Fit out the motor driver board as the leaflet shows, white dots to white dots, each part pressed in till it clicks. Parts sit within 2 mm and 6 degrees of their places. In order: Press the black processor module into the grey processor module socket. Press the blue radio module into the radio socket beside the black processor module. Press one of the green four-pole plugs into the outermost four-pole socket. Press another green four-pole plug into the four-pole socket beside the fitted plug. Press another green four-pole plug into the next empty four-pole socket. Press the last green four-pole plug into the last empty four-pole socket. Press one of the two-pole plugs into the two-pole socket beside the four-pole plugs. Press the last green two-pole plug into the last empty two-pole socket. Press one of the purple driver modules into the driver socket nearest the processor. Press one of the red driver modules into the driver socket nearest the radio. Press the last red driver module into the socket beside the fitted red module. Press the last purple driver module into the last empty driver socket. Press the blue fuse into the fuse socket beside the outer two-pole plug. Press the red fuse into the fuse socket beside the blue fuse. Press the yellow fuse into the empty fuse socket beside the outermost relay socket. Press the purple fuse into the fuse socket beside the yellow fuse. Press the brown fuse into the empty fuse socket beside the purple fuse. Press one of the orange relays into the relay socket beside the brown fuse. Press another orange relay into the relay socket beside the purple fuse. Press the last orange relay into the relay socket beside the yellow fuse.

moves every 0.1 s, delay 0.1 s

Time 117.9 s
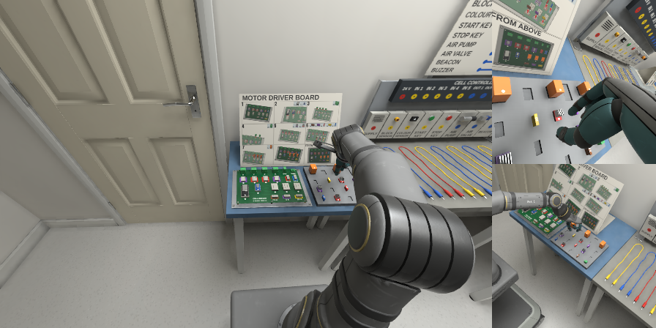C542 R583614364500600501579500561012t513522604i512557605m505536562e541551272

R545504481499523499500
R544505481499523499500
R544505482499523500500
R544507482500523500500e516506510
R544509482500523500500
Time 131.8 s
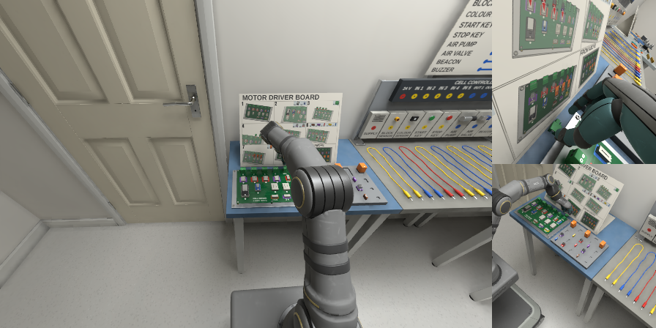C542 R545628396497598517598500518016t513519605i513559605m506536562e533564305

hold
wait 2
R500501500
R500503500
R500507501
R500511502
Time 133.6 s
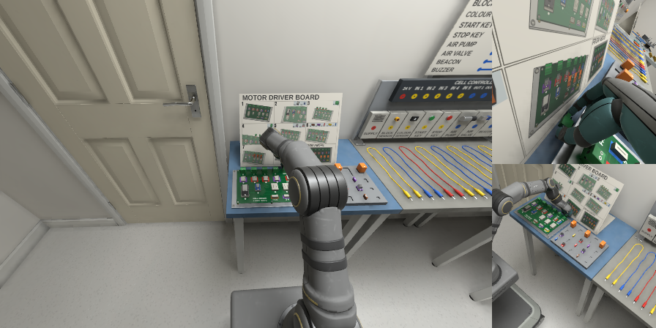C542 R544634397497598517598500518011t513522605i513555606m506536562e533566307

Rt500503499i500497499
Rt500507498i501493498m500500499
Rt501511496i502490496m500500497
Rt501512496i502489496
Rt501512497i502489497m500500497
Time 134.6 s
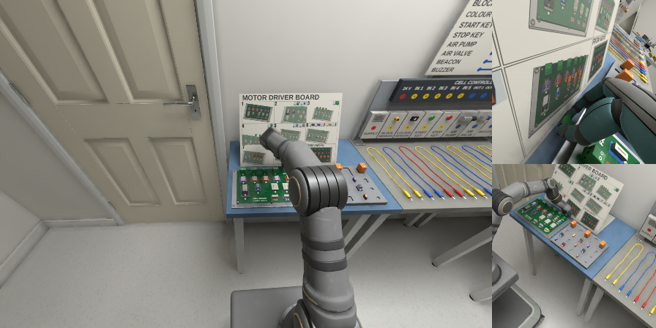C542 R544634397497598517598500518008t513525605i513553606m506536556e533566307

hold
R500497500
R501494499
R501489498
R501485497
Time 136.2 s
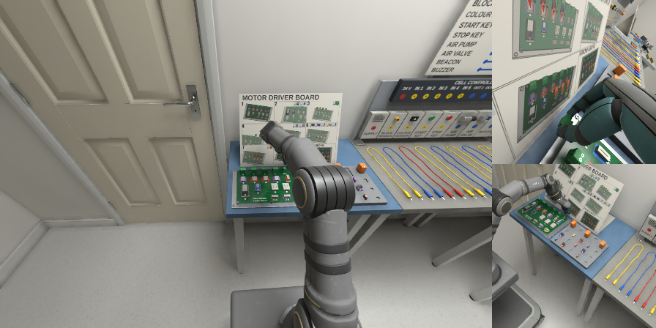C542 R545627396497598517598500518008t513524605i513553605m506537556e534564305

R501496500500499500500
R502492499500497500500
R507488498500493500500
R512486496500488500500
R520486493499483500500
R526487490499479500500
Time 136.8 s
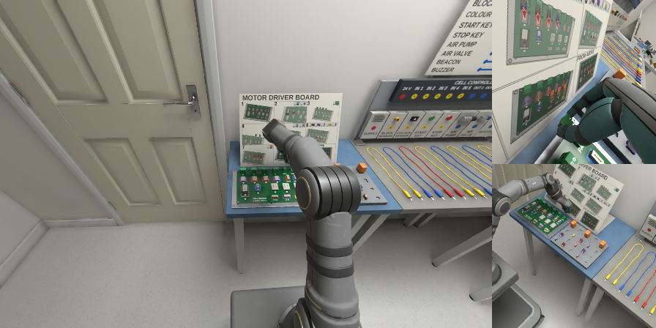C542 R546624395496598517597500525008t513524605i513553605m506537556e535562302

R531489489500477500500
R532491488500476500500t501507498i501493498
R533493488500476500500t501508498i501492498
R533494488500476500500t501510498m500500499
R534495489500477500500t501510497i502490497m500500498
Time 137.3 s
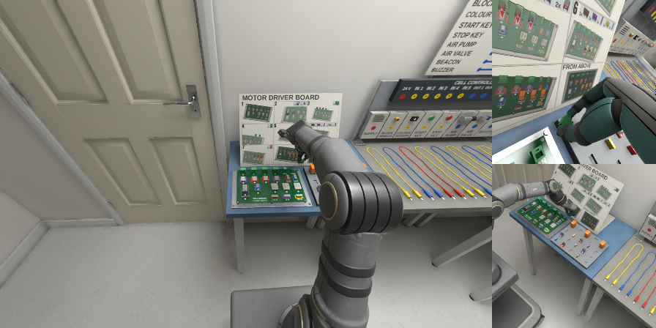C542 R558620391491599514584500554008t513524605i513553605m506537556e541555291

R533495489500476500500t501511497i502489497
R534496488499476500500t500510497i501490497
R533497488499476500500t500506498i501493498
R533498488500476500500t500505499i501494499m500500501
R533498489500476500500
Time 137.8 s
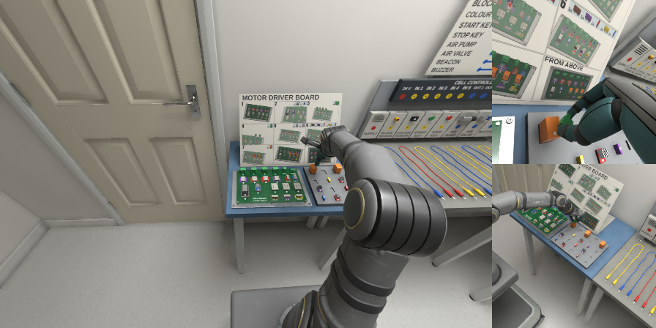C542 R572618386487599509561501580008t513525604i513553605m506537554e548553285

R533499489500475500500m500500502
R533499489500475500500
R533501488500475500500t501507498
R533501488500476500500t500506498
R533501488499476500500
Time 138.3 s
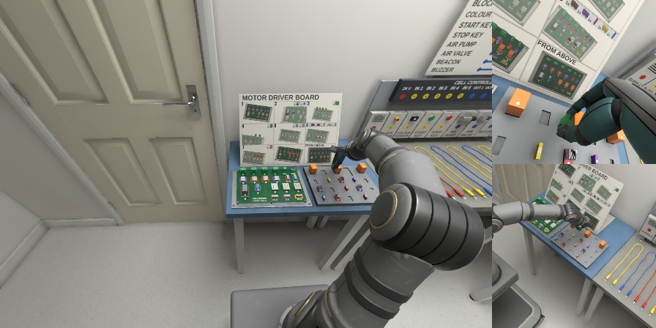C542 R585618381484599504530501596008t513524605i513553606m506537555e557555283

R533502489499476500500
R533503489500475500500
R532504489500475500500
R532505488500476500500
R532507488499476500500
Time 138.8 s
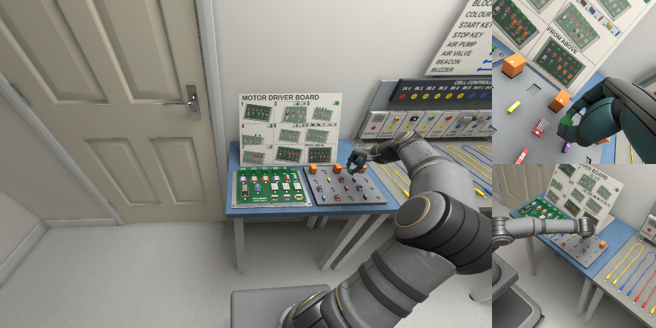C542 R599619376484599498495501600008t513525604i513553606m506537556e571562284

R532509489499476500500
R530511490500476500500
R524514491500479500500t502507499i501492498
R518515493500482500500t502508498i501491497m500500499
R511515496499488500500t502509498i501490497m500500498
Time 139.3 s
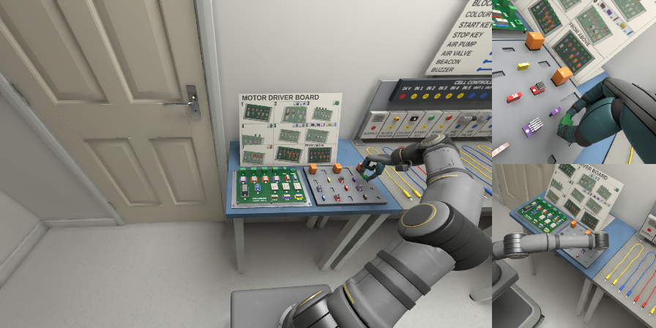C542 R612623371486599493461501592008t513525604i513553606m506537556e583576290

R505513499499493500500t500506499i500494498
R501509500m499500500
R500504500500499499500m500500501
Rm500500502
hold
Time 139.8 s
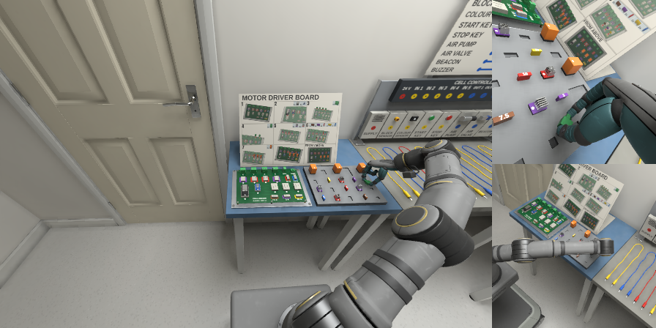C542 R614628370487599490451502587008t513524605i513553606m505537554e586582294

hold
R500502501500497501500
R500504501500494502500
R500506501500493502500
R499506500
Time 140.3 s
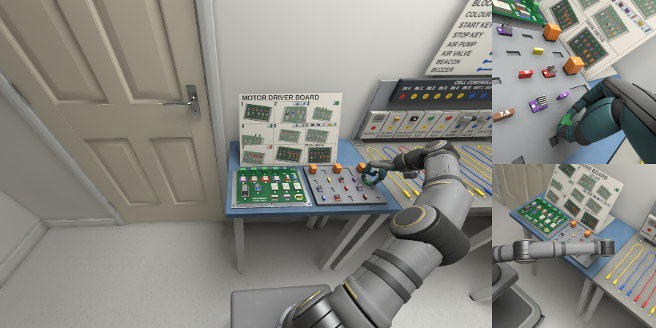C542 R613629366487599490448501585008t513524605i513553606m506537556e584585291

R499505500499497501500
Rt500504499i500496499
R500502500t500501500i500499500
R500501500500500500500t500499500i500501500
Rt500499500
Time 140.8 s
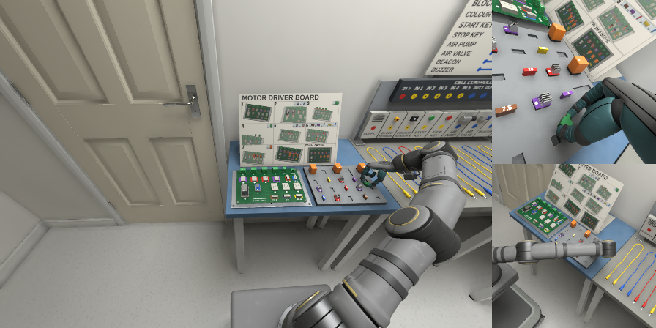C542 R614630370486598489444501583009t513523605i513553606m506537556e587587297

Rt500498500i500502500
Rt500497500i500503500
Rt500495500i500507500m500500501
Rt500495500i500507500m500500502
Ri500507500m500501503
Rt500499500m500500504
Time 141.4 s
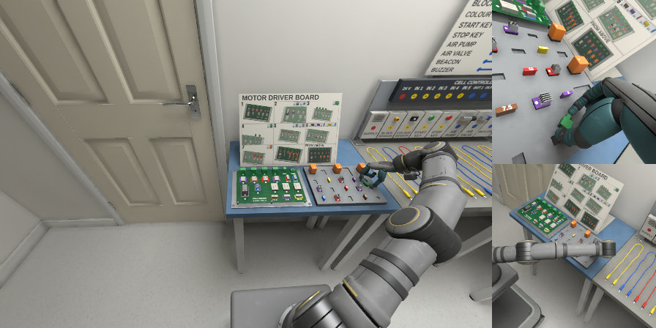C542 R613631366486598489445501583017t513518605i513559605m506537558e585588293

Rt499501500m500499504
Ri499503500
Rm500499502
Ri499502500
Rt500501500
Ri500501501
Ri500500501
R500498501t500502500i500497501
R500493501t501506499i501496499
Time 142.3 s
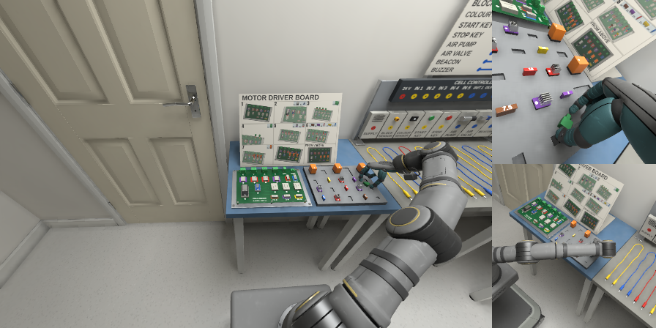C542 R613631366486598489445501583016t512520605i512560606m506536562e585588293

R500490500500502501500t501510498i501491498m500500498
R500490500501506503500t500501500i500498500m500501500
R501493499501511506500
R502496498502516509500t499495501
R503497497502519510500
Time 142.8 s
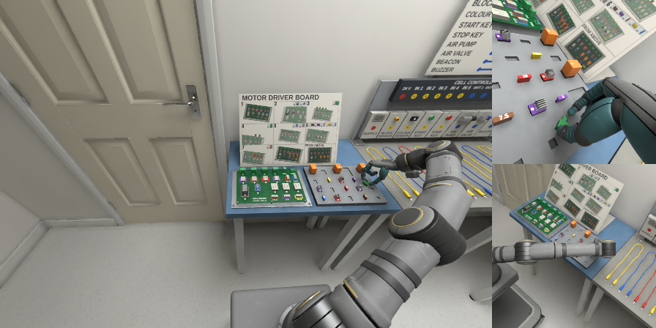C542 R615627370481598491451498587011t513524604i513557606m506537562e587586295

R503497496502520511500e505485475
R503498496502520511500e504486475
R503498496503520511500e503487476
R503499496503520511500
R503499496503520511500
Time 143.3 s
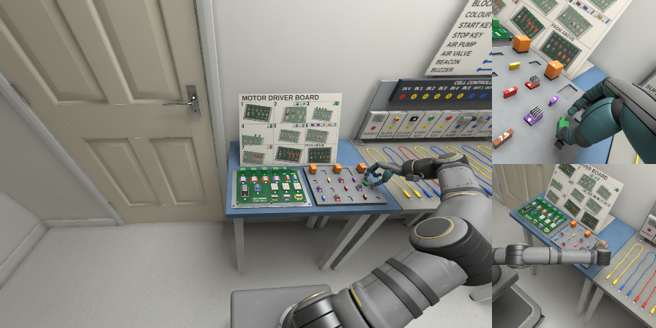C542 R615626369463593504482489598013t512522605i513557606m506537562e588579284

R503500496502520511500
R503500496502520511500
R502500496502520511500
R502500496502521511500
R502500495502521511500
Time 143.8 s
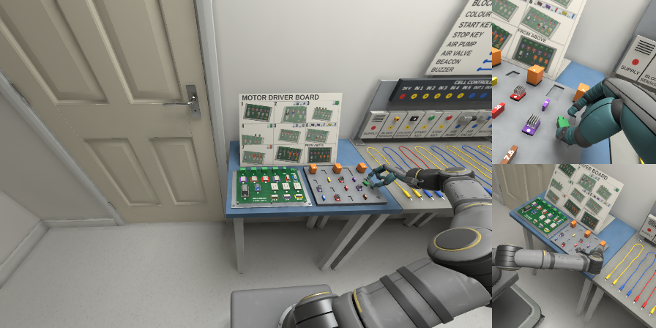C542 R615627364452586519513485598013t512521605i513557606m506537562e585574272

R503501495502520511500
R503501495503520510500
R502500496503520510500
R502501496502520511500
R502501496502520511500
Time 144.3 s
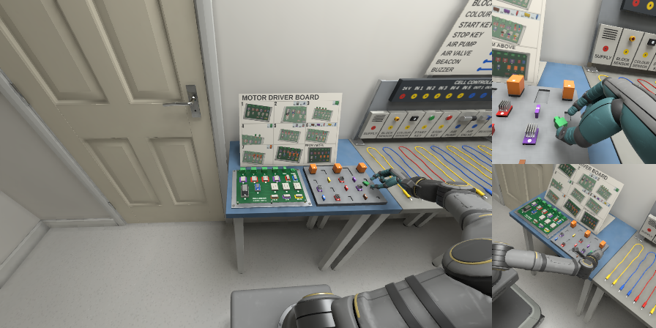C542 R615627362448578535541486590013t512521605i513557606m506537562e583570267

R502501496502520511500
R501501495502520511500
R501502495502520511500
R501502496503520511500
R501503497502519510500
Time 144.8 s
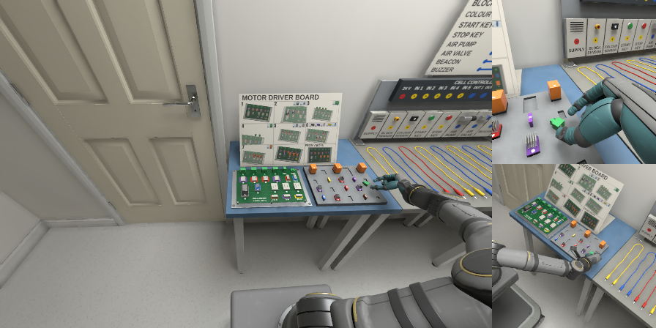C542 R616627361449568553567493574013t512521605i513557606m506537562e579566262

R500503497502517509500
R500503498501513507500
R500502499501509505500
R500501500500506503500
hold
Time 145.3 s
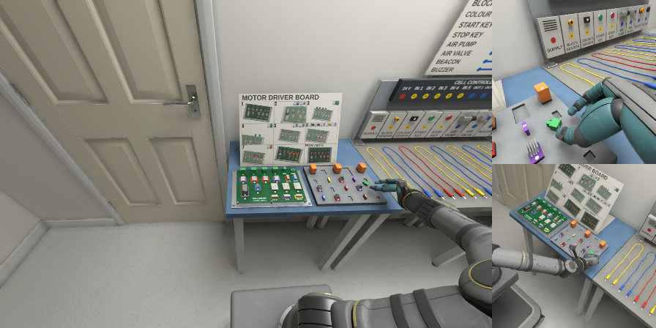C542 R617628360454561565581499559013t512521605i513557606m506537562e577564258

hold
hold
R499501502501498500500
R498502505501497500500
R497504507
R495506509500498500500
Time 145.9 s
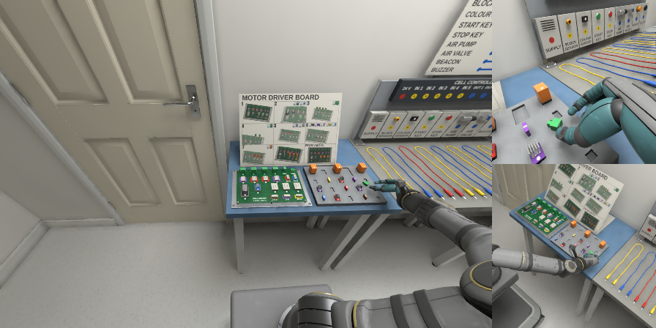C542 R617628360454560565581500558013t512521605i513557606m506537562e578565258

R494507509
R494507509
R495506507
R496505505
R498502503
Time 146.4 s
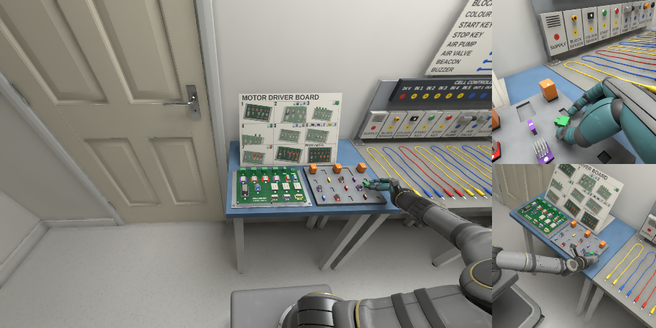C542 R614631364452560564580500560013t512521605i513557606m506537562e580567259

R499501502
hold
Rt500504500i500496500
Rt500506500i500494500
Rt500506500i501493500
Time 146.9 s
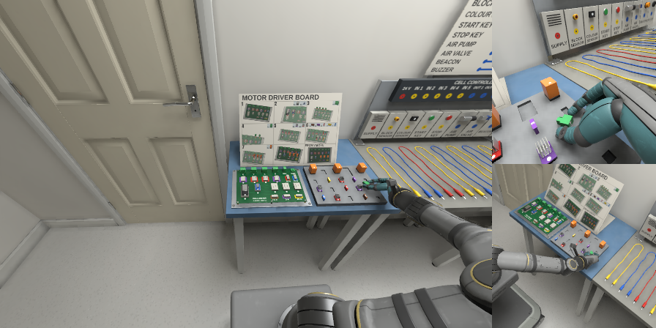C542 R614631365452560564580500560011t513523605i513555606m506537562e580567259

Rt500506500i501493500
hold
Rt500505498i501495498
Rt500508497i501492497m500500497
Rt500505498i501495498
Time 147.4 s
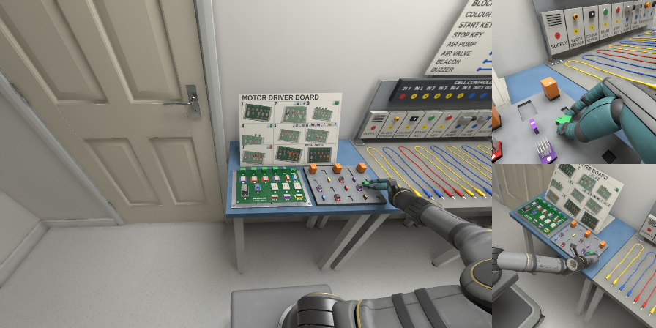C542 R614631364452560564580500560005t513527605i514550606m506537562e580567259

hold
Rm500500498
Rm500500498
hold
hold
R500495501
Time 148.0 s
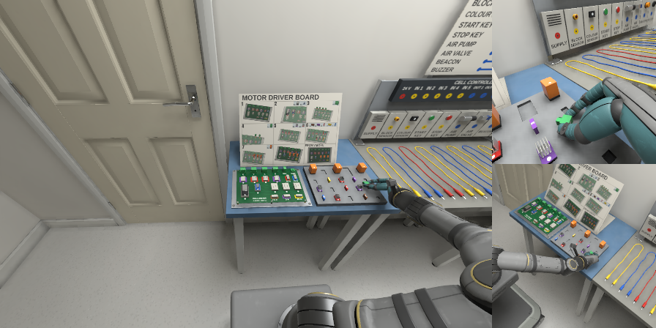C542 R614631364453560564580500560005t513527605i514550606m506537558e581567259

R500490501500500499500
R499488501498499496500
R499490500495497492500
R499492500491495488500
R498493500488494485500
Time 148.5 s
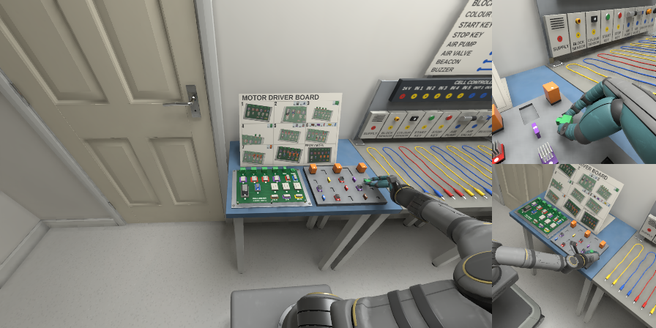C542 R614628364455564562579497561005t513527605i514550606m506537557e577565260

R498494499487494483500
R498495498487494482500
R498495498487494482500
R498495498487494482500
R497496498487494482500
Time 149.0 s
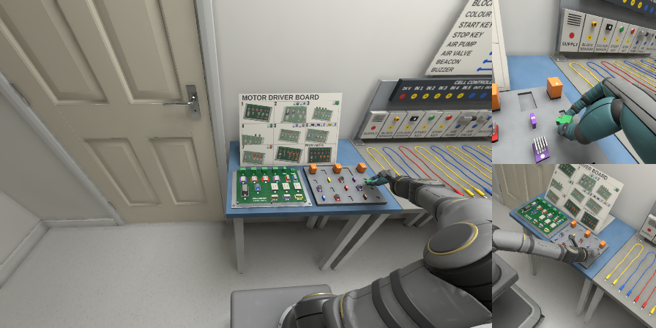C542 R613627363468584545572490569005t513527605i514550606m506537557e568559267

R497497497487493482500
R497497497486493482500
R497497497486493482500
R497498497486494482500
R497498497487494482500
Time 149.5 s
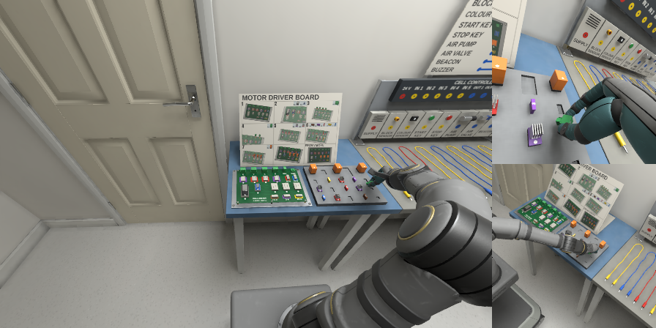C542 R613626361489596525561487578005t513527605i514550606m506537557e559555271

R497499497487494482500
R497499497487494482500t502505499i500496499
R497499497487493482500
R497499497487493482500
R497499497486493482500
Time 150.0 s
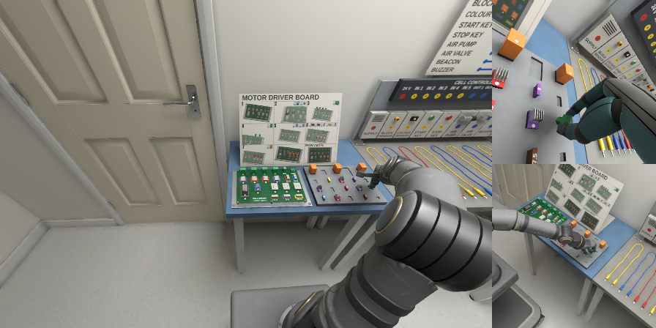C542 R613625359513599507550487585005t514527605i513551606m506537557e552554274

R496500497486494482500
R497501497486494482500
R497501496487494482500t499504499i500495498
R497501497487493482500
R497501497487493482500
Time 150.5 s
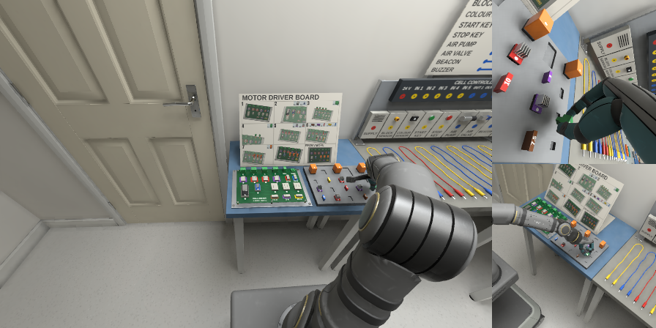C542 R614624361538592491539493592005t514527605i513551606m506537557e549552279

R498502497488494484500
R498502498490495486500
R499504499493497490500
R499505500496498494500
R500505500
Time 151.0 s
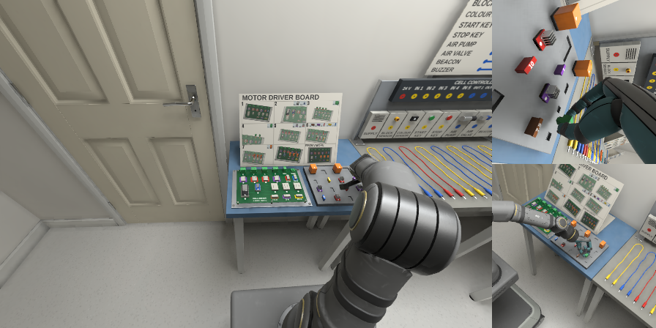C542 R612626356557580482532499595005t514527605i513551605m506537557e544553277

hold
hold
hold
R500502500499499501500
R501504501498499502500
R501505501498499502500
